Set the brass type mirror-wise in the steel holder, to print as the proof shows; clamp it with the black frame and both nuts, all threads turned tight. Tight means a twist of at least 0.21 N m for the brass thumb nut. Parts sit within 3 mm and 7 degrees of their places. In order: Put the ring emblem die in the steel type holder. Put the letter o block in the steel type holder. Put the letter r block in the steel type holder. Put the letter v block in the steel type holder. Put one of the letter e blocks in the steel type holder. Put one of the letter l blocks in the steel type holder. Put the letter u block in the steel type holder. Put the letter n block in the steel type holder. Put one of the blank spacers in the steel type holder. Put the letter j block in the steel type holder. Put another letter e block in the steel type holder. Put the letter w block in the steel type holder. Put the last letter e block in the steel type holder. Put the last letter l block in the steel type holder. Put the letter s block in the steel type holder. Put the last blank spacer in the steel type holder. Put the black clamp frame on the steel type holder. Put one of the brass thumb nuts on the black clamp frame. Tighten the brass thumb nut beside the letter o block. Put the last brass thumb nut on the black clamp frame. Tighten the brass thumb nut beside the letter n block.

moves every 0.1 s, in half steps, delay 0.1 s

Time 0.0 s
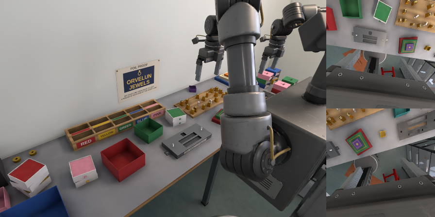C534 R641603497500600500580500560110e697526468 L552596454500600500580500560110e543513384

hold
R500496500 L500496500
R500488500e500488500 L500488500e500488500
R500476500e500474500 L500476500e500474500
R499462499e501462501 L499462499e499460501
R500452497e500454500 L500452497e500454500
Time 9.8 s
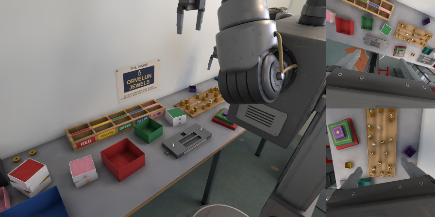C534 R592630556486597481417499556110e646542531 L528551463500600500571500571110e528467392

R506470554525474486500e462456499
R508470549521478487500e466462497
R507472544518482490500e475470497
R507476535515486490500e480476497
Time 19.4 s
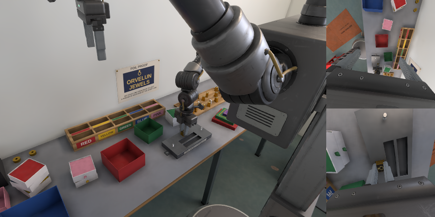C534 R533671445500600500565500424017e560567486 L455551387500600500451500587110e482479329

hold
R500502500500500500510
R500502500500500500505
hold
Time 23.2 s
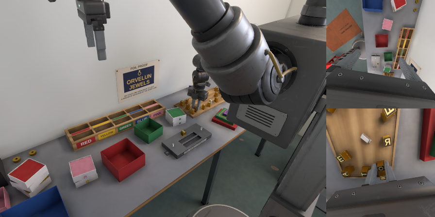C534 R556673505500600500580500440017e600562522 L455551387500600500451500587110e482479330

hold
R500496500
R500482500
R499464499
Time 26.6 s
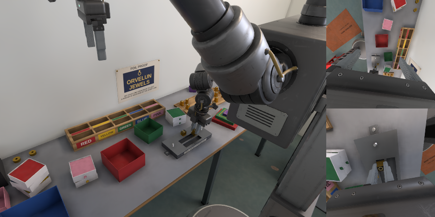C534 R547669446494600507565509425017e565570492 L455551387500600500451500587110e482479329

R503512506490500493500
hold
R501504501499500499500
hold
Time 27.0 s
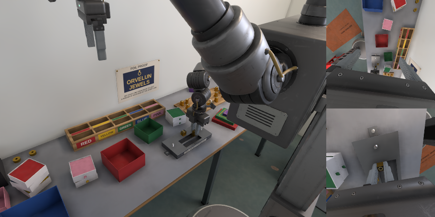C534 R547671447499600500565500424017e568571495 L455550387500600500451500587110e482479329

hold
hold
R500500500
hold
hold
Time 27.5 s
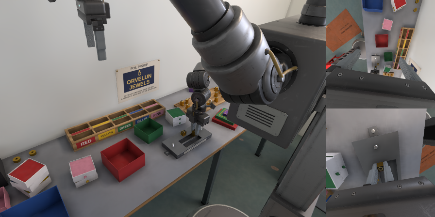C534 R547671447500600500565500424017e568571495 L455551387500600500451500587110e482479329

hold
R500500500500500500510
R500500500500500500505
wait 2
R501494501
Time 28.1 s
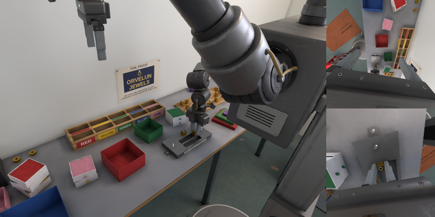C534 R547671447500600500565500424022e568571495 L455551387500600500451500587110e482479329

R501482501
R503468508500504500500
R509458520500512500500
R517458545500526500500
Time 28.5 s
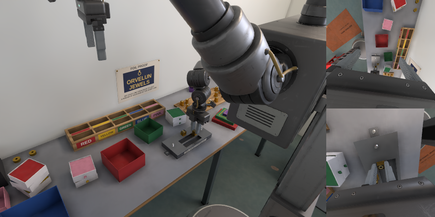C534 R548667448500600500564500423022e569568498 L455551387500600500451500587110e482479329

R528474578499546499500
R538490607499562499500
R545500628500574500500
R549500635500578500500
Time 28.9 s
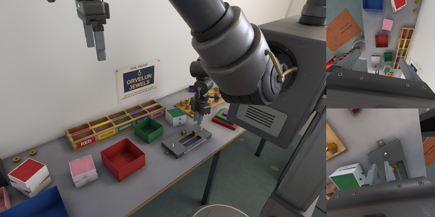C534 R552663461500600500542500409022e578565507 L455551386500600500451500587110e482479329

R549500638500580500500
R548500637500580500500e612484560
R548500637500580500500
R546502633501576501500
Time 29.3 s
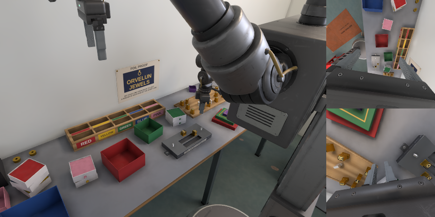C534 R561663487500600499490499400022e600563522 L455550387500600500451500587110e482479329

R541508616500568500500
R533514592501554499500
R519514558501534499500
R510510530501518501500
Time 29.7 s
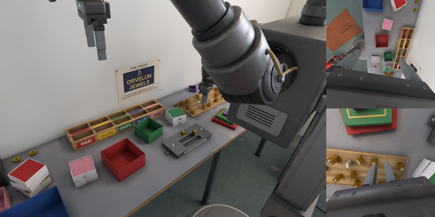C534 R570665511500600500444500417022e618562528 L455550387500600500451500587110e482479329

R503506508
hold
hold
R500500500
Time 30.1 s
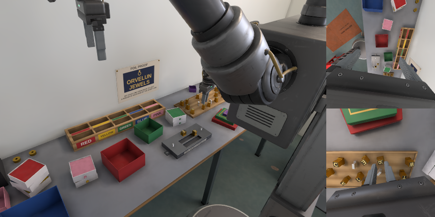C534 R570666514499600500440500420022e620563528 L455551387500600500451500587110e482479329

hold
hold
R500512500
R500526500501502499500
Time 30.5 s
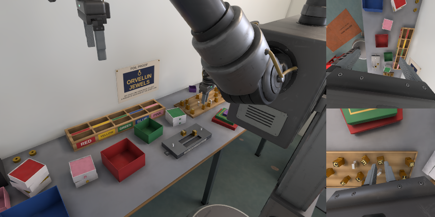C534 R570666514499600500440500420022e619563528 L455551387500600500451500587110e482479330

R501538499
R500536500500502500500
R500524500
R500508500500500500478
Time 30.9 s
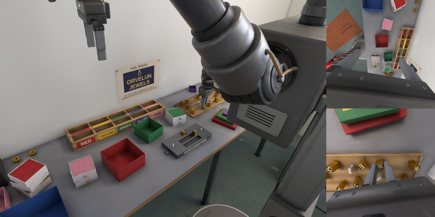C534 R570672514500600500440500420022e618567527 L455551387500600500451500587110e482479329

R501500499500500500500
hold
hold
hold
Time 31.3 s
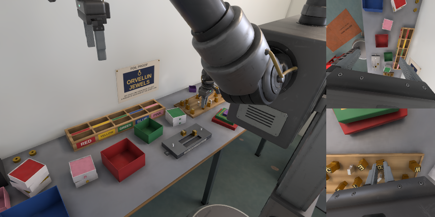C534 R570673514500600500439500420017e618568527 L455551387500600500451500587110e482479329

hold
R500496500
R500482500
R499464499
R497442492500496500500e499460507
R491432477501488499500e489452506
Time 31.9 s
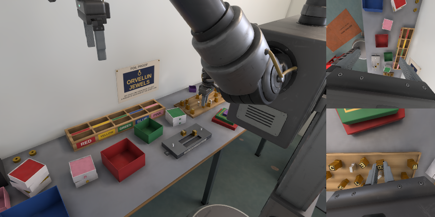C534 R570667513500600500440500420017e619564528 L455551387500600500451500587110e482479330

R480448446501470499500e462466496
R467474411503450497500
R455494383504434496500
R445498365506426497500
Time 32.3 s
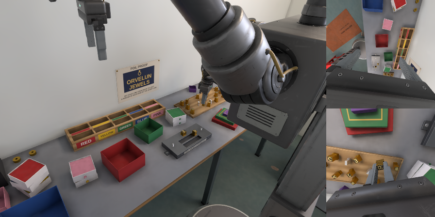C534 R565660499501600502465502406017e608560525 L455550387500600500451500587110e482479330

R442500356506420500500
R444500355506420500500
R445500353506420500500e368510412
R445500356504422501500e373504401
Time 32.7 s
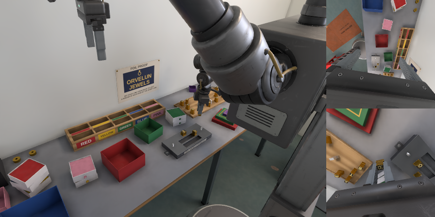C534 R554660471499600506517507402017e583563512 L455551387500600500451500587110e482479330

R446500360506424503500
R451500376504432501500
R464512406503448503500
R475522442501466501500
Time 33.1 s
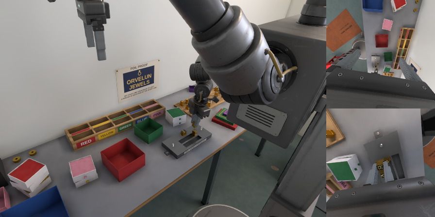C534 R544661447495600508559510420017e564564493 L455551386500600500451500587110e482479330

R490532473
R497530492
R501520501499500501500
R501508501
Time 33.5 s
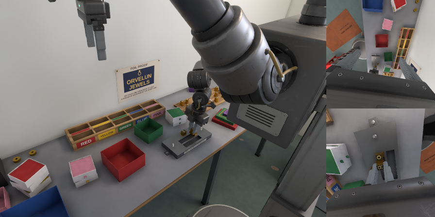C534 R543666443493599508564510424017e563568489 L455551387500600500451500587110e482479329

hold
hold
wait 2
R500504500
R501508499
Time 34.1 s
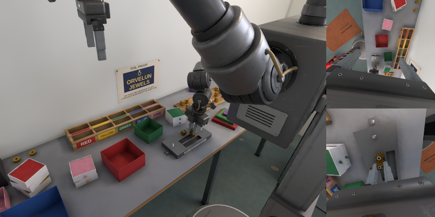C534 R543667443493599508564510424017e563569489 L455551387500600500451500587110e482479329

R503510497
R503508497
R503510500496500496500
R501514504490500490500
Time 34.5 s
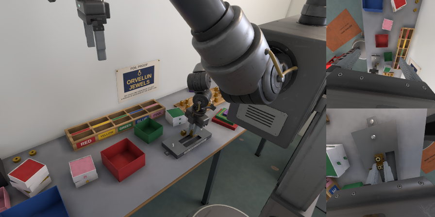C534 R544668443493599508564510424017e563570489 L455551387500600500451500587110e482479329

R501516504487500490500
R501512504489500492500
R501506501
hold
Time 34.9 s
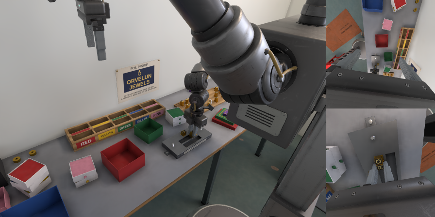C534 R544671444499600501565501424017e566572492 L455551387500600500451500587110e482479329

hold
hold
hold
R501500501500500500510
R501500501500500500505
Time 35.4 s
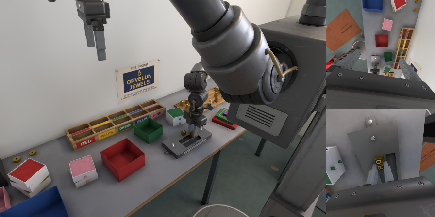C534 R544671444500600500565500424017e566572492 L455551387500600500451500587110e482479329

hold
hold
R500492500
R500478500
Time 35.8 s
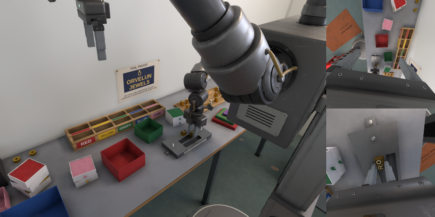C534 R544671444500600500565500424022e566572492 L455551387500600500451500587110e482479329

R503464508500502500500
R510454524500506500500
R522460555500514500500
R533476589500524500500
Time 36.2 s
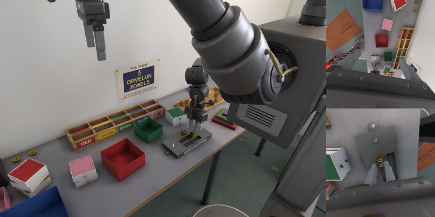C534 R545664447500600500563500422022e567568494 L455551386500600500451500587110e482479329

R545494617500534500500
R552500632500538500500
R554500637500538500500
R554500640500538500500e611476575
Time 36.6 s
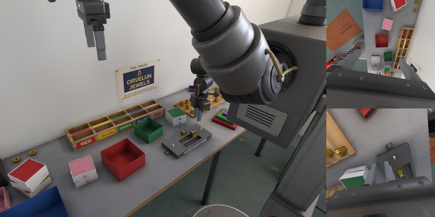C534 R554663472500600500542500409022e587563514 L455551387500600500451500587110e482479329

R552500638500540500500e611478564
R552500641500540500500e608480553
R554500640500538500500
R552500638500538500500
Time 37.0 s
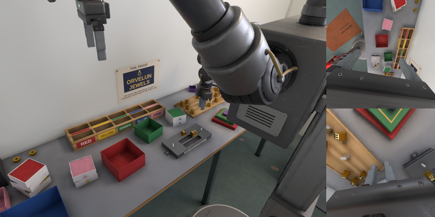C534 R563663496500600500519500402022e603560523 L455551386500600500451500587110e482479329

R554500640500540500500
R552500638500540500500
R554500640501538499500
R552500638501538499500
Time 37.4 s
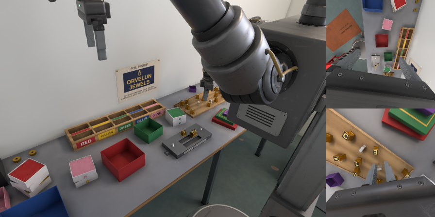C534 R574663526500600500490500400022e624558530 L455550387500600500451500587110e482479329

R549502630500536500500
R545508617500534500500
R533514586501524501500
R520516554503516500500
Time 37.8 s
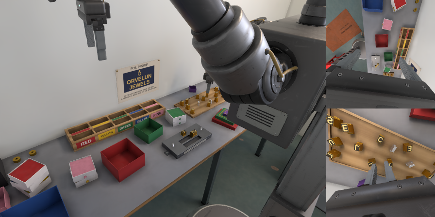C534 R583664549500600499469499405022e629559530 L455550387500600500451500587110e482479329

R507510524
R501506507
hold
hold
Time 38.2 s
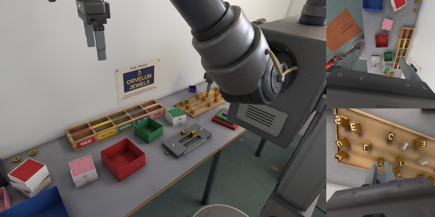C534 R584666552500600500466500406022e629560530 L455551387500600500451500587110e482479329

hold
hold
R501512501500502500500
R503526500
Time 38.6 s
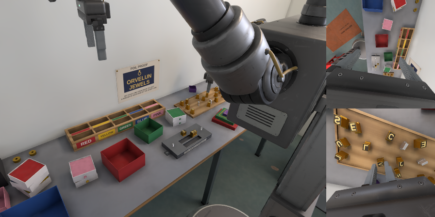C534 R584666552500600500466500406022e629561530 L455550387500600500451500587110e482479329

R501536499
R500536500
R500524500
R500510500500500500478
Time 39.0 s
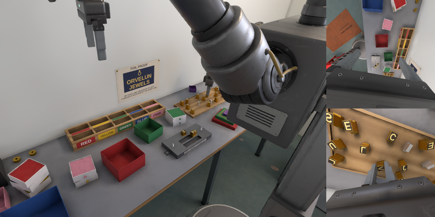C534 R584672552500600500465500406022e627564529 L455551387500600500451500587110e482479329

hold
hold
hold
R500496500
R500482500
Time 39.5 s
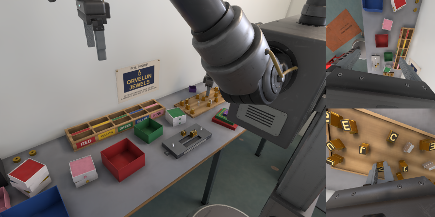C534 R584673552500600500465500406017e627565529 L455551387500600500451500587110e482479329

R500464500e509470506
R497442492500504500500
R493430479500512500500
R480446446497528500500
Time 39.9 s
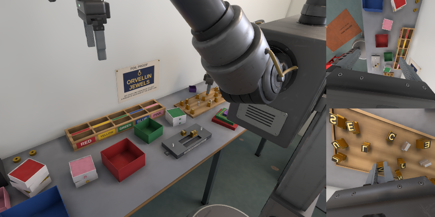C534 R584667552500600500465500406017e628560530 L455550387500600500451500587110e482479329

R467474414496546501500
R454494382496562501500
R448500365496572501500
R441500355497576503500e460526492
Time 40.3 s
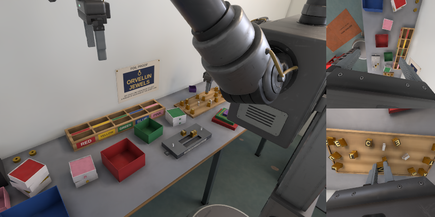C534 R577660534499600499436498423017e629560530 L455551387500600500451500587110e482479329

R441500352497578503500e446526489
R441498355497578503500e432530484
R442500353497580503500e419536477
R441500355499580504500e408538468
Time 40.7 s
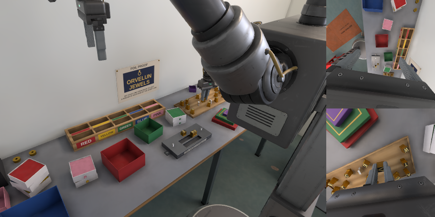C534 R567660509496600499409496458017e621564528 L455551387500600500451500587110e482479330

R442500356499578504500e389524459
R441498358499578504500e369502447
R442498356499580504500e352490428
R444498358500580503500e346482411
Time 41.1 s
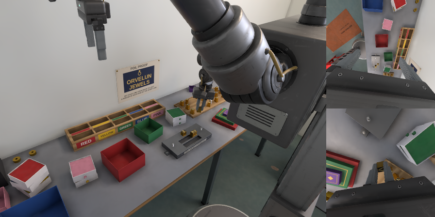C534 R555660478493600501401493515017e593568517 L455550387500600500451500587110e482479330

R444500358500578503500e348480392
R446500366503574503500e360484380
R452500377503568503500e380482377
R465510407501552501500e417490402
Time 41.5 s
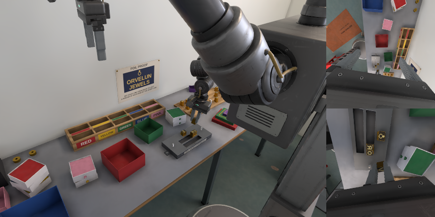C534 R544660451493600506421491561017e566565495 L455551387500600500451500587110e482479330

R478522442499534501500
R490532473499518501500
R499532493
R501520501
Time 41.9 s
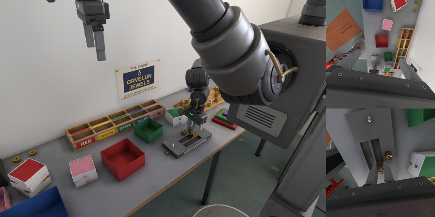C534 R540665440494599508436490576017e560568486 L455551386500600500451500587110e482479329

hold
R500500500
hold
hold
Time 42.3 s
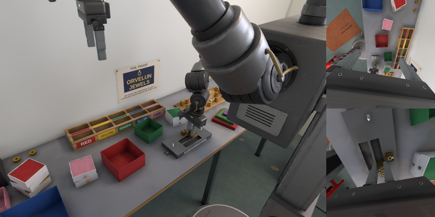C534 R540667441493599508436490576017e561569486 L455551387500600500451500587110e482479329

hold
R499504499
R497510497
R499512496
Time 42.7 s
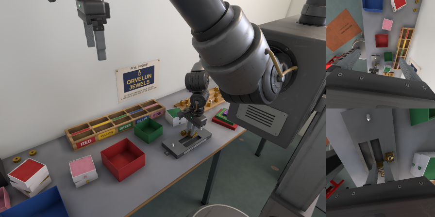C534 R540667441493599508436490576017e561569486 L455551387500600500451500587110e482479329

R501510496
R503510500496500496500
R501514504489500492500
R503514506487500490500
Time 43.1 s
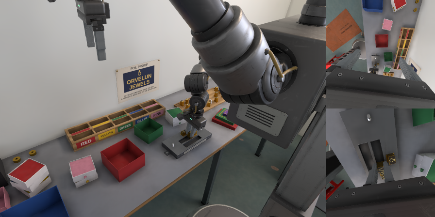C534 R540669440495600506435492576017e562571487 L455551386500600500451500587110e482479329

R503512506490500493500
R501506501
R500502500497500497500
hold
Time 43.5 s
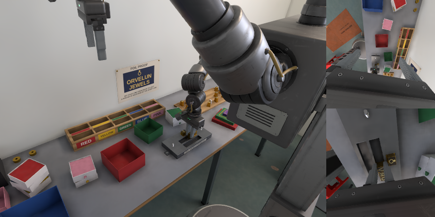C534 R540671441500600500435500576017e563572489 L455550387500600500451500587110e482479329

hold
hold
R501502501500500500510
R501502501500500500505
hold
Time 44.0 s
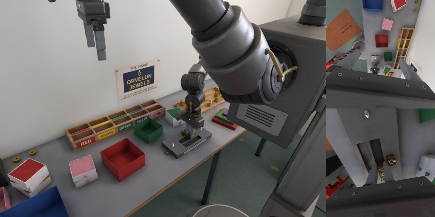C534 R540671441500600500435500576017e564572489 L455551387500600500451500587110e482479329

R500500500
R500490500
R500476500
R506462508500498500500
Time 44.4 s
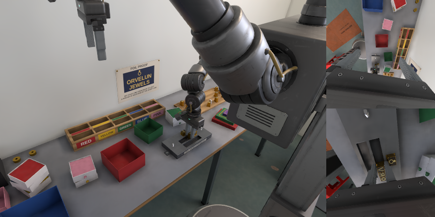C534 R540671441500600500435500576022e563571489 L455551387500600500451500587110e482479329

R516454524
R534462551500496500500
R553478583500492500500e554470573
R570494608500490500500e579472591
